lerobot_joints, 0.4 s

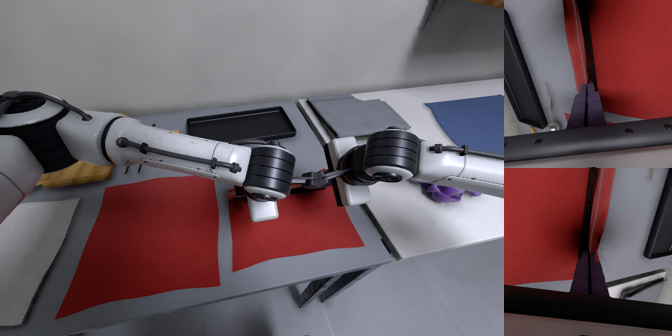R joints 74 53 -85 125 51 -76 -25, 484 -173 36, 49 9 -87, 85 16 50, 2. L joints 86 10 -98 109 56 -94 21, 452 1 36, 49 9 -87, -85 -16 -50, 2. Torso joints 279. Base. Head 0 48. Camera 149 0 466, 67 0 -74, 0 -100 0
{"right_j1.pos": 74.1, "right_j2.pos": 52.7, "right_j3.pos": -85.1, "right_j4.pos": 125.0, "right_j5.pos": 50.8, "right_j6.pos": -75.6, "right_j7.pos": -24.8, "right_grip.pos": 1, "left_j1.pos": 86.3, "left_j2.pos": 9.6, "left_j3.pos": -98.4, "left_j4.pos": 109.0, "left_j5.pos": 55.8, "left_j6.pos": -93.6, "left_j7.pos": 21.4, "left_grip.pos": 2, "t1.pos": 278.8, "forward.pos": 0.0, "left.pos": 0.0, "turn_left.pos": 0.0, "pan.pos": -0.1, "tilt.pos": 48.0}

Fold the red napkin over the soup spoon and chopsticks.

{"right_j1.pos": 73.5, "right_j2.pos": 53.8, "right_j3.pos": -85.3, "right_j4.pos": 126.5, "right_j5.pos": 50.0, "right_j6.pos": -75.5, "right_j7.pos": -24.2, "right_grip.pos": 2, "left_j1.pos": 86.0, "left_j2.pos": 9.4, "left_j3.pos": -98.6, "left_j4.pos": 109.5, "left_j5.pos": 55.5, "left_j6.pos": -94.0, "left_j7.pos": 22.1, "left_grip.pos": 2, "t1.pos": 278.8, "forward.pos": 0.0, "left.pos": 0.1, "turn_left.pos": 0.0, "pan.pos": -0.1, "tilt.pos": 48.0}
